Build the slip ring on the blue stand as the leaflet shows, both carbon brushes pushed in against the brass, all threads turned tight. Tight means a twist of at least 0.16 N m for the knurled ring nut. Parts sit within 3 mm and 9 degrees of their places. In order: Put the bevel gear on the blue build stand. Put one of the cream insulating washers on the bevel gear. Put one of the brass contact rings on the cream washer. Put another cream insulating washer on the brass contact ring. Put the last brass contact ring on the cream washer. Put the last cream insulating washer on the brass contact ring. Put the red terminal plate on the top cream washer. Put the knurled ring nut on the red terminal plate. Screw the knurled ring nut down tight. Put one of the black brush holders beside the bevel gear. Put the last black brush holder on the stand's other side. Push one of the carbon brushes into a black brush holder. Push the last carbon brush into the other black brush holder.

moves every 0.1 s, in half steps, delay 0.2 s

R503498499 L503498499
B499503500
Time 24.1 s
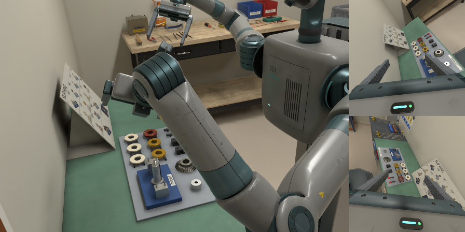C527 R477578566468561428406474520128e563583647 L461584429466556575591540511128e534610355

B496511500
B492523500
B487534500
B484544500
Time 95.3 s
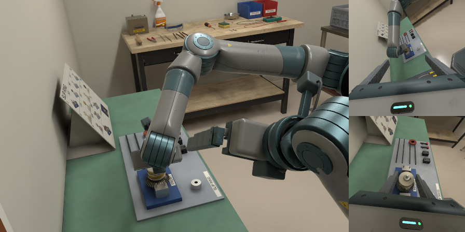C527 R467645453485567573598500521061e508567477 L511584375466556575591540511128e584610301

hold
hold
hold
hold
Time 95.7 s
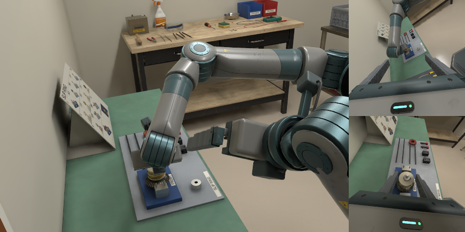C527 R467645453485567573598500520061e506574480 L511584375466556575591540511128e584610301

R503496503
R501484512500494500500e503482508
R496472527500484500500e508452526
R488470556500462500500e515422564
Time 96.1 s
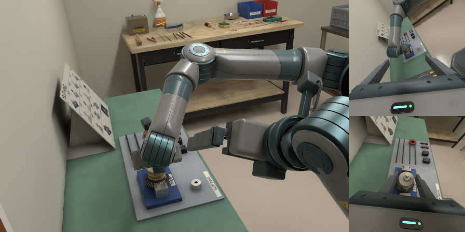C527 R467645453485567573598500521061e506574480 L511584375466556575591540511128e584610301

R482480587498442499500e520422610
R479490609498428499500e525444657
R479498618496422498500e533474687
R477500617497420497500e546496706
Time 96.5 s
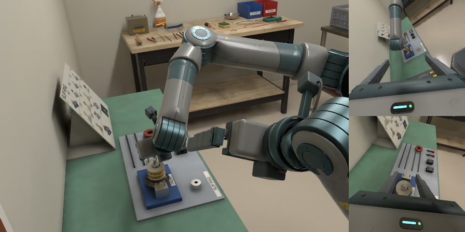C527 R464641463468567567591500542061e508564490 L511584375466556575591540511128e584610301

R480500616499420497504e566510717
R482498611499420497500e586524720
R486496608498420499500e609542719
R487496604498422499500e629560713
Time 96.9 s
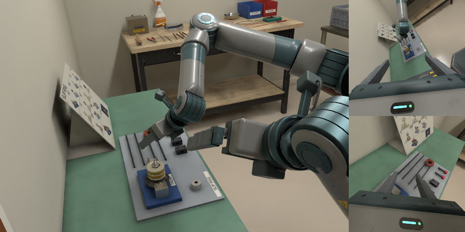C527 R460641482443568546563500578065e516561523 L511584375466556575591540511128e584610301

R489498601498424499503
R491498597500428500500
R492500589500430500500
R494500585500434500500
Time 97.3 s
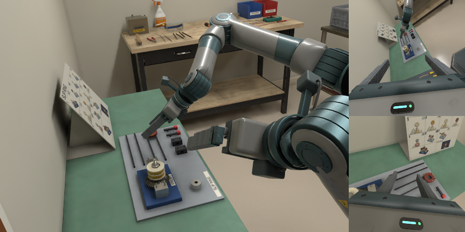C527 R458641500430570516523500597068e536569559 L511584376466556575591540511128e584610301

R495500579500438500500
R496498577502440501500e603590558
R498502576502442501500e585562541
R499516574502444501500e565532530
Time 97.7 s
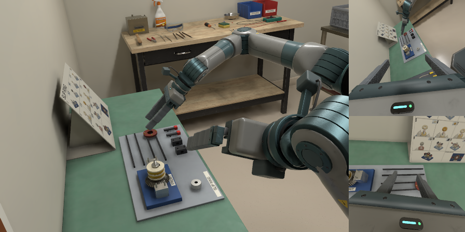C527 R457642514430571490486501599068e561588581 L511584375466556575591540511128e584610301

R499530574500446500500
R498540567499452502500
R498548556499460502500
R501550540501472503500
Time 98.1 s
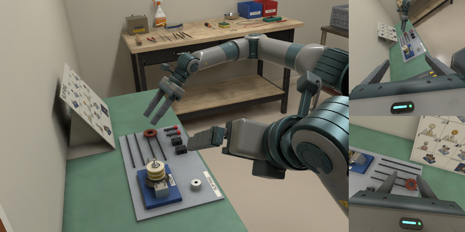C527 R456646526437571468456501590068e574597586 L511584375466556575591540511128e584610301

R503540521501484503500
R503524508
hold
hold
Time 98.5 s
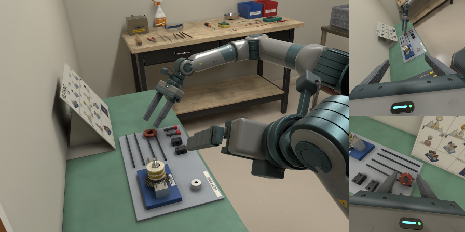C527 R456653532442570459442500582068e576598587 L511584376466557575591540511128e584610301

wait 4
R503496497
hold
R503496497
hold
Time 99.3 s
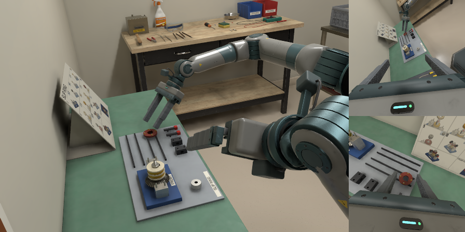C527 R456654533442570459442500581068e576598587 L511584375466557575591540511128e584610301

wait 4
R499508497
R496522494
R491536491
R490542489
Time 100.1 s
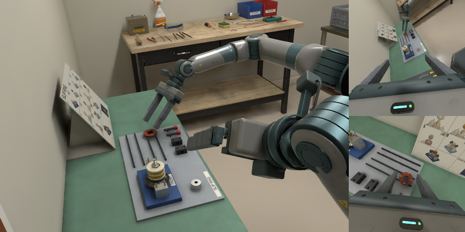C527 R456654532442570459442500581068e576598587 L511584375466557575591540511128e584610301

R492536490
R494524493
hold
hold
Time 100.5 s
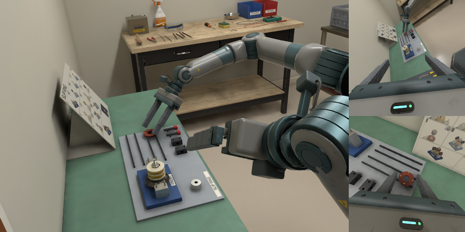C527 R454661531442570459442500581068e572596586 L511584375466557575591540511128e584610301

hold
R503496499501500498491
hold
hold
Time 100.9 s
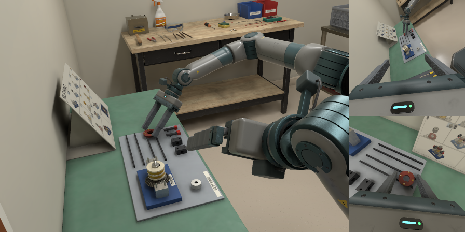C527 R453663531442570459442500581068e571596586 L511584375466557575591540511128e584610301

hold
hold
R503498497501500503489
hold
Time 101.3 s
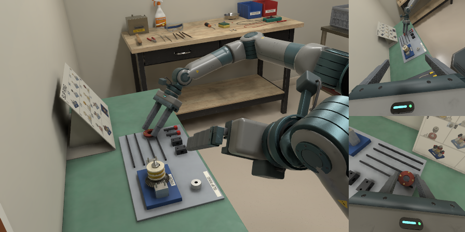C527 R453663531443571459442500581059e571596585 L511584375466557575591540511128e584610301

R503498499
R503498499500500500500
hold
R503498499500500500490
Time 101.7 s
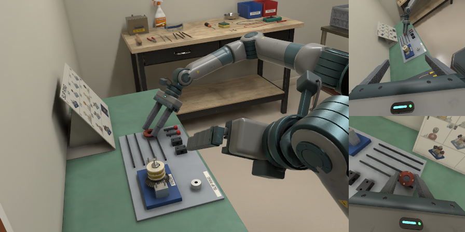C527 R454663530442571459442500581056e571596585 L511584375466556575591540511128e584610301

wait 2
R504482486500504500500
R506464472500510500500
R509440442500518500500
R513424418500524500500
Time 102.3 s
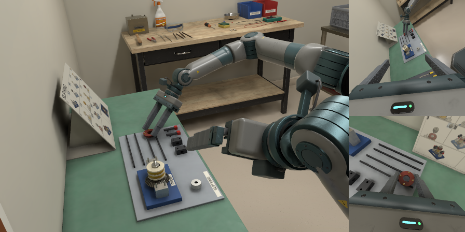C527 R454662530442571459443500582056e571596586 L511584376466557575591540511128e584610301

R516412397500530500500
R517404385500536500500
R518402379500540500500
R519406368499542502500
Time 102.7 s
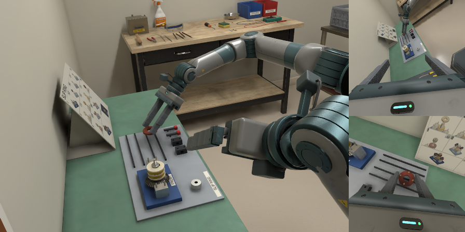C527 R455652519438571467452500588056e570594585 L511584375466557575591540511128e584610301

R520418360499544502500
R524444357499546502500e363424400
R525468355499546502500e353418374
R525486353499546502500
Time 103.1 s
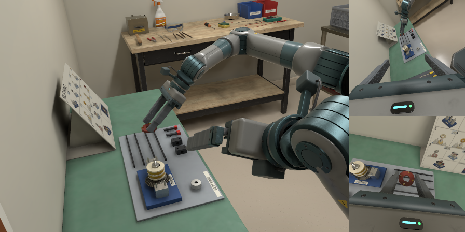C527 R458637498432571482474500596056e556587578 L511584375466557575591540511128e584610301

R527494354500546500500
R528498357500546500500
R527498363500544500500e385456304
R526502386500536500500e414470327
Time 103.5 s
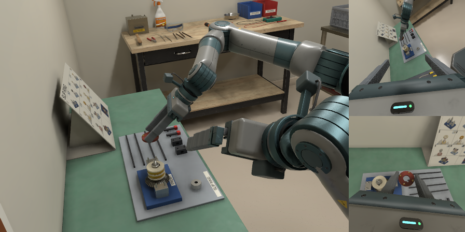C527 R461634474429571500500500600056e531574555 L511584375466557575591539511128e584610301

R521506415499528502500e443482366
R514520451
R508532477
R502534495
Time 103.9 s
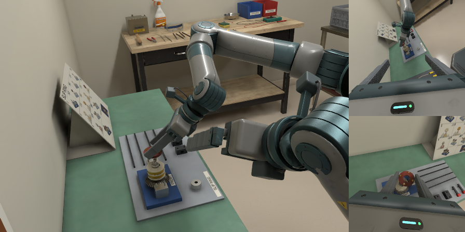C527 R465635453431571517523500597056e514568524 L511584375466556575591539511128e584610301

R503526499
R502512501500500500500
R503504499
hold
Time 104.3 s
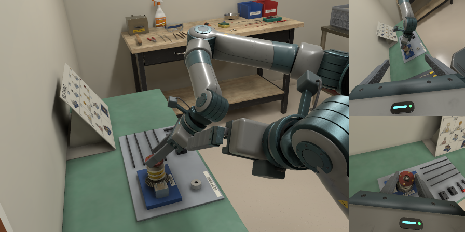C527 R465639451431570517525500597056e513571522 L511584375466557575591540511128e584610301

hold
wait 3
R502498501
hold
hold
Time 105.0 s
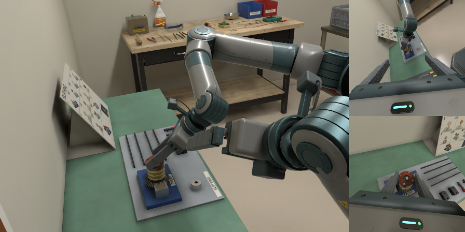C527 R465640451431571518525500597056e513571522 L511584375466556575591540511128e584610301

R504498502
hold
hold
R502498501
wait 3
R504500500
R504502500500502500500
R504506500
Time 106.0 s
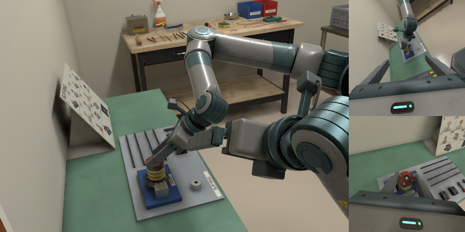C527 R465641451431571518525500597056e513571522 L511584375466556575591540511128e584610301

R502508501
R502508501
R502508501
R502508501
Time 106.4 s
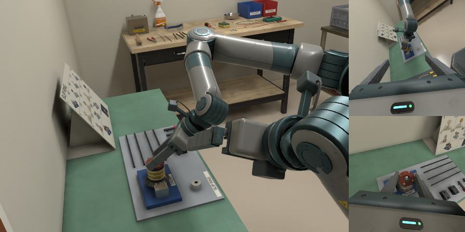C527 R465642451432571518526500597056e512572521 L511584375466556575591540511128e584610301

R503508499
hold
hold
hold
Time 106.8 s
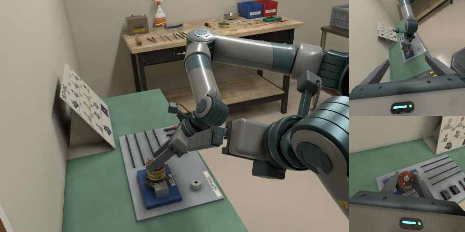C527 R465643452432571518526500597056e512573521 L511584375466556575591540511128e584610301

R502500501498500499510
R502500501498500499507
hold
hold
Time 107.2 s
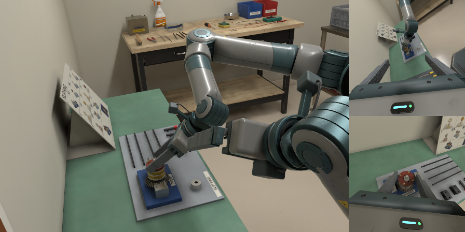C527 R465644452431571518526500597066e512573521 L511584375466556575591540511128e584610301

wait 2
R508484497500492496500
R516472494500482491500
R531474490498462481500e526478558
R545486488498444471500
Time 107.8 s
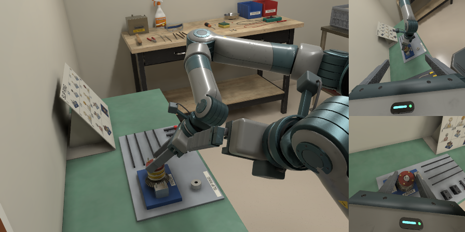C527 R465643451432571517525501597063e512573522 L511584375466556575591540511128e584610301

R555496486500432462500
R559502485503426460493
R563502487508424459500
R565502488510422458488e524494539
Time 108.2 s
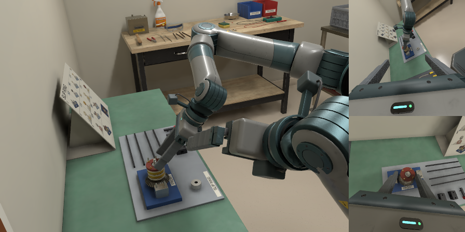C527 R472641449443582497493499600063e519570536 L511584375466556575591540511128e584610301

R566502491516422461500e513490519
R567502493519422463494e503486499
R566502495525422465500
R564508499528422469500
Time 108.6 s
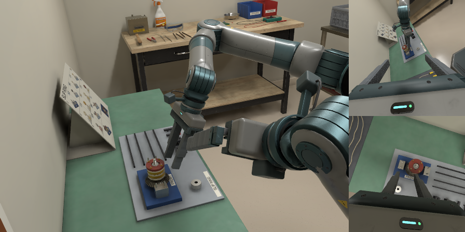C527 R481642448465592484456499590051e522569541 L511584375466556575591540511128e584610301

R564528500530424472500
R560552503531428477500
R548570505528442482500
R534572502521456488500
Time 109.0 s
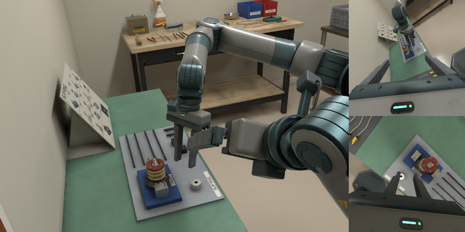C527 R491643447489599488422499562045e521568537 L511584375466556575591540511128e584610301

R521556503512474492500
R510536502
R506516501
hold
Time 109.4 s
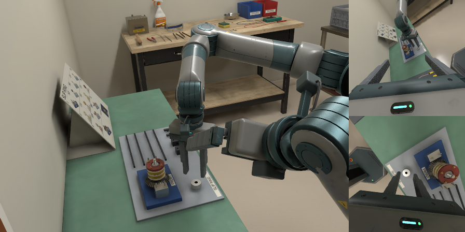C527 R498655448500600500407500538045e516571530 L511584375466556575591540511128e584610301

R503500499
hold
hold
hold
hold
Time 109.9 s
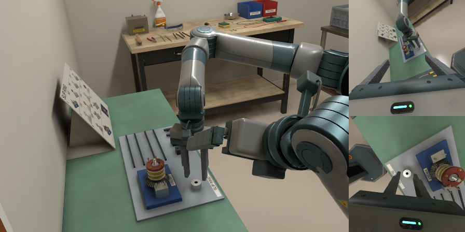C527 R498657448500600500407500536045e516572530 L511584375466556575591540511128e584610301

hold
R502510501e497500492
R502524501
R502538501
R502544501
R501538498
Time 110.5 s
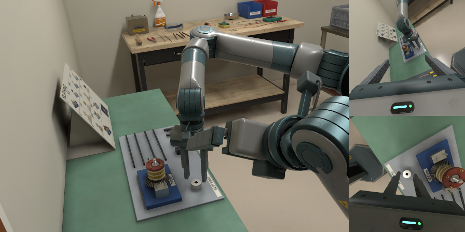C527 R498659448500600500407500536045e515572529 L511584375466556575591540511128e584610301

R501524498
R503512499
hold
hold
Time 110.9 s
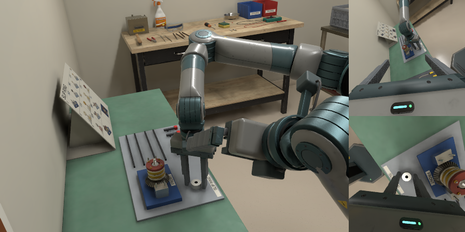C527 R498665448500600500407500536045e515576528 L511584375466556575591540511128e584610301

R502498501501502503490
hold
hold
R503498499500500500500
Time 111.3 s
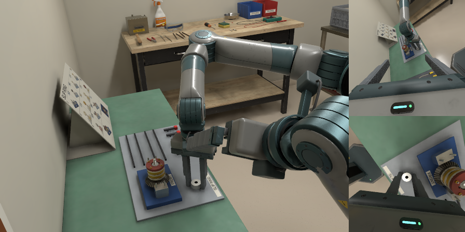C527 R498666448500600500407500536035e514576528 L511584375466556575591540511128e584610301

hold
R503498499500500500489
hold
R502498501
hold
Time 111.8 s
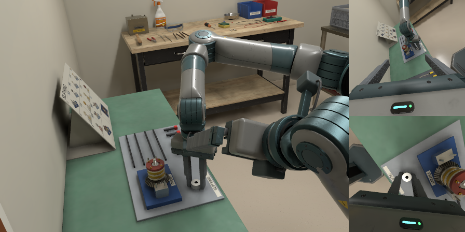C527 R498666448500600500407500537033e514576528 L511584375466556575591540511128e584610301

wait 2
R502480501
R500460500500496500500
R487428500500484500500
R472404503500470500500e508458502
R452388504500452500500
